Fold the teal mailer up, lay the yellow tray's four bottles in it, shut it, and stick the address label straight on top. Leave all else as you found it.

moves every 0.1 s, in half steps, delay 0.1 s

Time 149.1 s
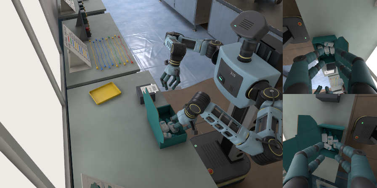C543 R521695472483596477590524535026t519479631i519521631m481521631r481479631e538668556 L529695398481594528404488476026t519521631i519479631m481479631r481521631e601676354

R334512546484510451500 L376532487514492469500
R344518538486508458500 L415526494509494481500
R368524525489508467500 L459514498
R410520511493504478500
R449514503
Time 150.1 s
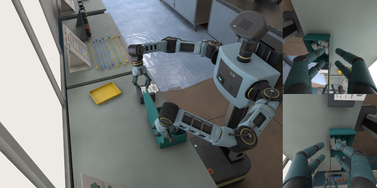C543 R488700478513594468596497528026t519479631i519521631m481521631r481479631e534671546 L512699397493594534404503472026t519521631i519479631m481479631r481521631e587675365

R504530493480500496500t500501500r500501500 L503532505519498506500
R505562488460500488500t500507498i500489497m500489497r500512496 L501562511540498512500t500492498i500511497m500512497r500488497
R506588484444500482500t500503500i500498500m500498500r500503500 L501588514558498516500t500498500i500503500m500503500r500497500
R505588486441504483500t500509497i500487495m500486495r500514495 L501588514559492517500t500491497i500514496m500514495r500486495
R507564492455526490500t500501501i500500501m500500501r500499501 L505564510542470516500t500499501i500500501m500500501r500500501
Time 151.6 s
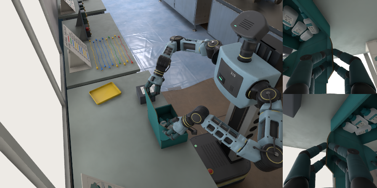C543 R499715473453578457567499426001t518488630i519505628m481511630r481494629e546684569 L519715406438578509486500401000t518511629i519496627m481491629r481506628e609689352

R525498471500590503500i500503501m500498500 L505500537499410504500t500498500i500499501m500505498r500498499
R521498473499570504500t500501500i500499500m500499500r500501500 L505498534499430504500t500499499i500499500m500502499r500499499
R519498472499544504500t500500499i500498499m500501500r500500499 L502498534500456503500t500501500m500499500r500501500
R525500463t500498499i500500499m500503499r500498499 L500500545t500503500i500498500m500497500r500503500
R530502454t500496499i500505500m500506500r500494500 L499500555t500505500i500494500m500494500r500506500
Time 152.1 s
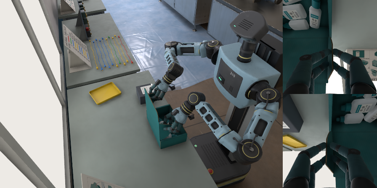C543 R502715468438576481529500404006t518485631i519507628m481512630r481491629e538686553 L519715413438576481530500405002t518513629i519494627m481490629r481510629e594692362

R526502462501504498500t500493500i500511502m500508501r500489501 L500502548t500508501i500489502m500491501r500510501
R516502479501498498500t500493501i500511502r500490501 L500502527498502499500t500506501i500488503m500492502r500509501
R502500504501482498500t500497501i500509502m500505501r500492500 L504502498500518500500i500490503m500494502r500506501
R494500524501464498500i500506501r500496500 L508500475501536498500
R485498538500450497500 L509498463503552497500t500501501i500496502m500498501e577480437
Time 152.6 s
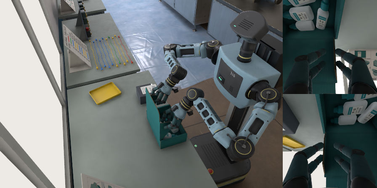C543 R505715464440576477535500406025t518478631i519519630m481520631r481476631e538686552 L519715417437576485523500403023t518521630i519482630m481481631r481524631e593693363

R480494541500440497500r500502500 L506494454503560497500r500498500
R474490541497436497500r500503500 L503490452503564500500m500499500r500497500
R473486540498436499500 L500484452501564498500i500499500m500499500
R475464534509446487500r500502500 L499464459499554483500
R483440525525460474500 L501440469492540464500
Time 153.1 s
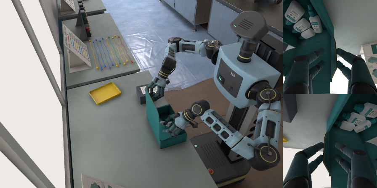C543 R500713472457579455571499430025t518479631i519520631m481521631r481478631e546683569 L520713408440579513480501402026t518521631i519479631m481479631r481522631e609688352

R494418516540474463500e452444436 L505420483488526447500
R505406510549480463500 L515416495484522443500t500499500i500501500m500501500
R521382503549460490500 L553450512485554466500t500494498i500508498m500509498r500492498
R535362494544430520500 L592494528492590493500t500498500i500502500m500502500r500498500
R540358476539410540500 L608540544504608514500t500493498i500510497m500511497r500489497
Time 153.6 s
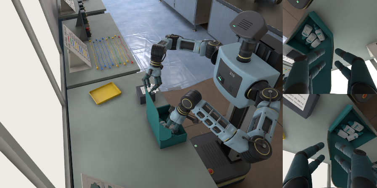C543 R501693474479594473588506452025t518479631i519520631m481521631r481479631e538670556 L526702408469593520449502414018t518518630i519483630m481484630r481518630e601680355

R531372456538406544500 L601568555508602521500t500501501i500498501m500497501r500501501
R506414415538420539500 L574594568511582518500r500502501
R480456381536438532500 L552610577511566515500
R466484360534450528500 L538614578511552512500
R467494362531460525500 L533608574511544509500t500501500m500499500
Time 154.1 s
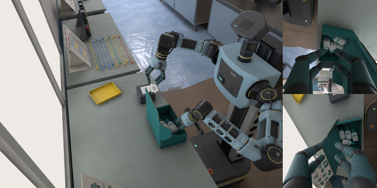C543 R501676457467593483593535510025t518479631i519521631m481521631r481479631e534657534 L541720422476587543410497456020t518518631i519482631m481481631r481518631e612690351

R478496398523472520500 L528578556508530507500
R489498437512482513500 L521548537506518505500
R496498475505492507500 L511522521
hold
hold
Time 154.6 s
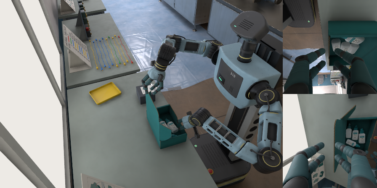C543 R498675443462592488588540527025t518479631i519521631m481521631r481479631e535654519 L545730429479585549405495469021t518519631i519481631m481481631r481519631e613695353

hold
R502500501
R502500501
L500512506t500496499i500505499m500505499r500495499
L497538513t500486494i500521491m500521491r500479491
L494562522t500495498i500508497m500508497r500492497
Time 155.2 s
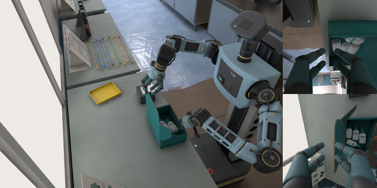C543 R498676443461591488587541527025t518479631i519521631m481521631r481479631e535654519 L544732430479585549405495469012t518515630i519486630m481486630r481514630e613696353

L493576526t500485494i500523489m500523489r500477489
R503510503501500498500 L494564522t500502503i500496504m500496504r500503504
R502532504501500496500 L495542514t500507503i500490504m500496504
R502552504502500491500 Li500490505m500497504r500503504
R499562504502500489500 Lt500498500i500504499m500504499r500498500
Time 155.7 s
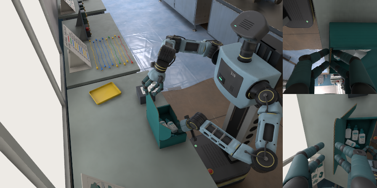C543 R498680443463592489588539527025t518479631i519521631m481521631r481479631e534656519 L543744433480584550405495469011t518515630i519488630m481490630r481509630e612701356

R500552506502500491500t500505500i500496500m500495500r500504500 Lt500493498i500509497m500507497r500494497
R503532505 Lt500492498i500511496m500508496r500494496
Rt500505500m500495500r500504500 Lt500494498i500509496m500509496r500492496
Rt500505500i500496500m500495500r500504500 Lt500495499i500509497m500509496r500490496
Rt500505500i500496500m500495500r500504500 Lt500495498i500510496m500510496r500489495
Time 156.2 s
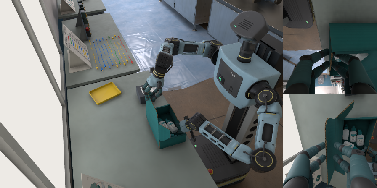C543 R498687443467594490590535527016t518485631i519517631m481516631r481483631e533659520 L543744433479585549405495469000t518508629i519493629m481494629r481508629e612701356

R502498501t500505500m500495500r500504500 Lt500494498i500511495m500511495r500487494
Rt500505500i500496500m500495500r500504500 Lt500494497i500512494m500512494r500486493
Rt500506500i500496501m500495500r500504501 Lt500493496i500513493m500513493r500485492
Rt500506500m500495500r500504501 Lt500492496i500514493m500514493r500484492
Rt500505500i500496500m500495500r500504500 Li500515492m500515492r500483491
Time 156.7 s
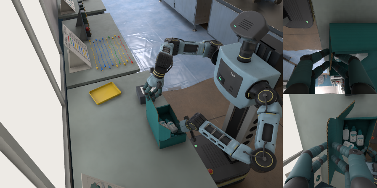C543 R498687443467594490590535527003t518492632i519511631m481509631r481488631e533659520 L543744433480585549405495469000t518508629i519494629m481494629r481508629e612701356

Rt500500499i500495500m500500499r500506500 Lt500491496i500516491m500516491r500482490
Ri500494500m500500499r500506500 Lt500490495i500517490m500517490r500481489
Ri500499500 Li500518490m500518490r500480489
Rt500515494i500483491m500480491r500517491 Lt500489494i500519489m500519489r500479488
Rt500526485i500467476m500464476r500533476 Lt500488494i500520488m500520488r500478487
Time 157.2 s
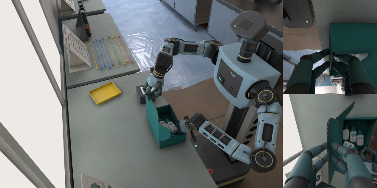C543 R498687443467594490590535527000t518492631i519509632m481509631r481493632e533659520 L543744433480585549405495469000t518508629i519494629m481494629r481508629e612701356

Rt500533477i500457461m500456462r500542461 Li500521487m500521487r500477486
R516500506498500509500i500458462 Lt500487493i500522486m500522486r500476485
R541504514493500523500i500459463m500458463 Lt500486493i500523486m500523486r500475485
R564508521488500538500i500460464 L503498503t500485492i500524485m500524485r500474483
R578512526485500548500 Li500525484m500525484r500473483
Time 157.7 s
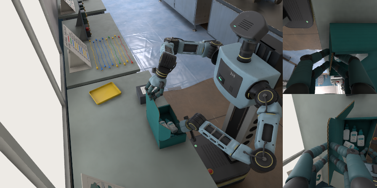C543 R503687445457589487585545526000t518494631i519507630m481506630r481494631e533660525 L543744433480584549405495469000t518507629i519494628m481495629r481508629e612701356

R580518525483500552500 L503498503t500484491i500526483m500526483r500472481
R574524522484500555500
R551532515482500554500 Lt500483490i500527481m500527481r500470479
R519542506482500554500 Lt500482489i500528480m500528480r500469478
R484552497486500546500
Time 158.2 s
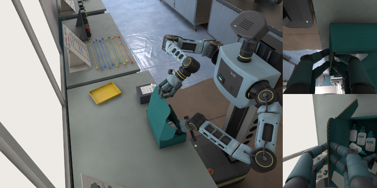C543 R514691448427564477561577519000t518494631i519506630m481506630r481494631e533662534 L543744434479584549405495469000t518507628i519495628m481495629r481507629e611701356

R455558487488500535500e497526500 Lt500481488i500530478m500530478r500468476
R436560481492500525500 Lt500480488i500530477m500531477r500467475e496494499
R432554480494500519500t500529479i500459462m500458462r500539464 Li500531476m500531476r500466474
R438548480495500514500i500458461m500457461r500538466 Lt500479487i500532475m500532475
R445544484496500510500t500528481i500458461m500456460r500537467 Li500533474m500533474r500465472
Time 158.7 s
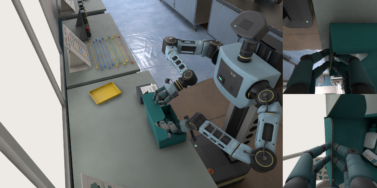C543 R503700445415546474544589513000t518497628i519508631m481508632r481496629e532667533 L543744434479585549405495469000t518507628i519495628m481495629r481507629e611700355

R460536488 Lt500478486i500534473m500534473r500464471
R477524493500500503500
Rt500527482i500457460m500455458r500536469 Lt500477485i500535471m500535471r500463469
Lt500476484i500536470m500535470r500462468
Li500536469m500536469r500461467
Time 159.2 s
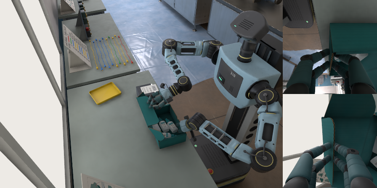C543 R498704443413542473540591512000t518497628i519508632m481508632r481497629e532669532 L543744434479584549405495469000t518507628i519495628m481495628r481507629e611700355

hold
Rt500526483i500457459m500455457r500536470
hold
L500500500
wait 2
Rt500514493i500473483m500472483r500520488
Rt500501500i500501500m500499500r500500499
Rt500498500i500502500m500502500r500498500
Rt500496500i500504500m500504500r500496500
Rt500489501i500508499m500509499r500490501 L499502502
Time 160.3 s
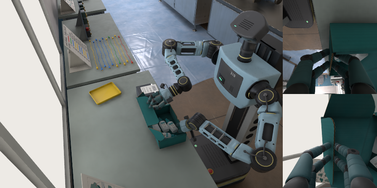C543 R498704443414543473541590513000t518495629i519512632m481511633r481494629e532669532 L543744433480584549405495469000t518507628i519495628m481495628r481507629e611700355

R500504500t500486502i500509499m500509498r500488502
Rt500486502i500506499m500506499r500487502
Rt500489501i500502499m500502499r500489501 L502500501
R503504503504500490500t500493501
R509508505508500473500t500504499i500492497m500492497r500508498
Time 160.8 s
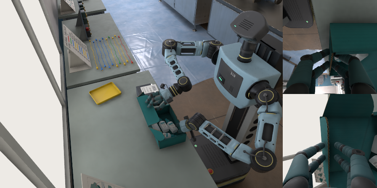C543 R498705443414543473541590513025t518477631i519519631m481519631r481478631e532669532 L543744433479584549405495469000t518507628i519495628m481495628r481507629e611700355

R512512505513500458500t500518494i500477490m500477490r500527490
R512514505515500449500t500530487i500463478m500463478r500543477
R509514505516500445500r500538478
R507524504519500442500i500476485m500476484
R503532503517500448500t500521491i500482488m500481488r500534482
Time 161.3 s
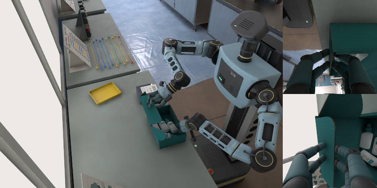C543 R500704444429567478564575519005t518482629i519504626m481504626r481482630e532667532 L543744433479584549405495469000t518507628i519495628m481495628r481507629e611700356

R503536503513500461500t500520493i500485491m500485491r500532485
R509532505506500484500t500520493i500486491m500486491r500532486
R522520509499500510500m500485490
R535504512493500526500t500527488i500477482m500477482r500541477
R543484514489500533500t500527487i500476481m500475481r500542475e502486515
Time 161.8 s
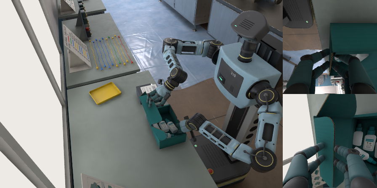C543 R502704444432570479567571520006t518481629i519504627m481504627r481481630e532667532 L543744433479584549405495469000t518507628i519495628m481495629r481507629e611700355

R549464517492500527500t500529485i500473478m500473478r500544471e502482513
R554452518495500517500t500525487i500474479m500474479r500540473e503476505
R548456515t500524487i500473477m500472477r500539472e503476503 Lt500487493i500521487m500521487r500477486
R532472512i500474479 Lt500501500i500501500m500501500r500501500
Ri500476482m500476481r500538471 Lt500502500i500498500m500498500r500502500
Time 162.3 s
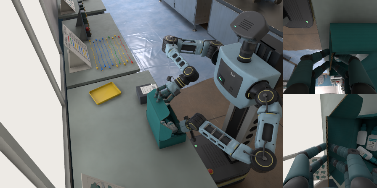C543 R511696447421557476554582516000t518488628i519500623m481499623r481488629e533662534 L543744433480584549405495469000t518508628i519495628m481494629r481507629e611700355

R507494504i500477483m500477482r500539470 Lt500504500i500496500m500496500r500504500
hold
hold
Rt500524486i500478484m500478483 Lt500499500
Lt500499500
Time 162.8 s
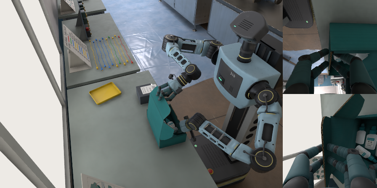C543 R512695448422557476555582517000t518488628i519499622m481499623r481488629e533662534 L543744433479585549405495469005t518512628i519490629m481490629r481511629e611700355

L504474493t500504501i500494501m500493500r500506501
L507430480t500507502i500492501m500490501r500507501
L509402447502500501500t500510502i500489501m500487501r500509501
Ri500478485m500478484r500539469 L508402406506500502500i500490501m500492501r500507501
L505414371512500505500t500507501i500490501m500494501r500507501
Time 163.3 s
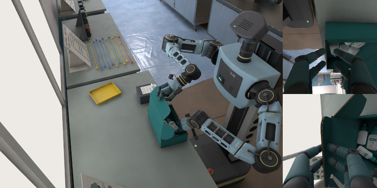C543 R512695448422557476555582517000t518488628i519499622m481499623r481488629e533662534 L544731426479584550405495469023t518520630i519480630m481478630r481519630e615694351

L503426348515500508500i500495501
L479438348516502509500i500498501
L441450368516504509500i500501500
Rt500524485i500479486m500479485r500539468 L399460390516504509500
L374468407515504508500
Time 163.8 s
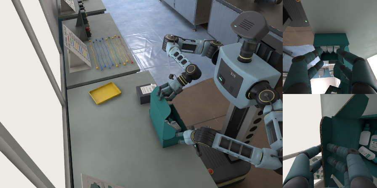C543 R512695447422557476555582517000t518488628i519499622m481499623r481488629e533662534 L536719397475577559405493470032t518524631i519475631m481476631r481524631e623688348

L370476442513504506500
L383484493509502505500
L408490529
L443494535
Ri500480487m500480486r500539467 L469496523
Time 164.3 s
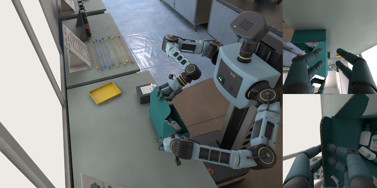C543 R512695447422557476555582517000t518488628i519499622m481499623r481488629e533662534 L514715393475572565405492471032t518524631i519476631m481476631r481524631e603691356

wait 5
Rt500525484i500480488m500480487r500539466
hold
L503498503
hold
hold
hold
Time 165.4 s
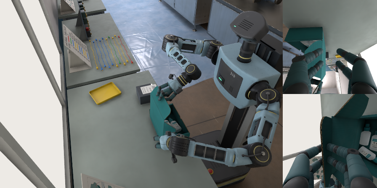C543 R512695448422557476555582517000t518488628i519499623m481499623r481488629e533662534 L512715395474572564405492471032t518524631i519476631m481476631r481524631e602691356

L518500522501502496500
Ri500481488m500481488r500540465 L534500540502502491500
L537500546
L531500541
L522500533
L515500529
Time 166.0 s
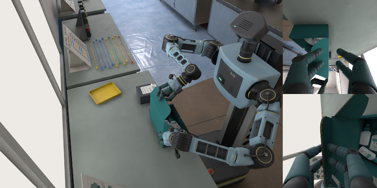C543 R512695448422557476555582517000t518488628i519499623m481499623r481488629e533662534 L517715401477572565404495471032t518524631i519476631m481477631r481524631e605692355

L510500528
L506498529
L503498530m500497501
Rt501525483i500481489m500481489r500540464 L500498530m500496501
L496500529
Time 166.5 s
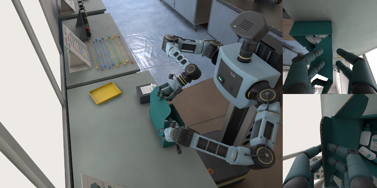C543 R512695448422557476555582517000t518488628i519499623m481499623r481488629e533662534 L519715407477572565404496471032t518524631i519476631m481478630r481524631e604692355

L493500529m500498501
L491498529t500493498i500511497m500510498r500489497
L488498532t500484494i500524491m500524491r500476491
L484498531t500475489i500536481m500536481r500463481
L482498527t500478489i500532481m500535479r500466480
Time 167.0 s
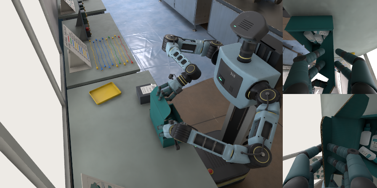C543 R512695448422557476555582517000t519488628i519500623m481499623r481489629e533662534 L517716412477572565404496471008t518514628i519489627m481485629r481515629e601693357

Ri500482490r500540463 L487498521t500484492i500523486m500531481r500468480
L494496513t500511506i500484508m500487506r500512506
Lt500507506i500489508m500489505r500511505
Li500490507r500510505
Lt500500502i500496503m500495502
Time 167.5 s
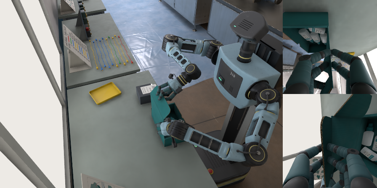C543 R512695448421557476555582516000t519488628i519500623m481500624r481488629e533662534 L515715415477572566404496471008t518514630i519490629m481485630r481515630e599693358

Lt500497501i500501502
Lt500496500i500503500m500499500
Rt499525483m500482489r500540462 Lt500495500i500504500
Lt500494500i500505500
Lt500495500i500505500
